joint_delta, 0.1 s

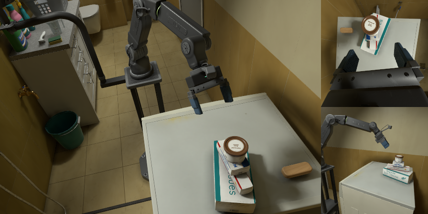R joints -25 29 76 -14 37 22, 586 192 1137, 63 13 -77, 20 -98 0, 92. Camera 1078 9 1635, -73 4 -68, 18 97 -14

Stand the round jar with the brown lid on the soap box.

done
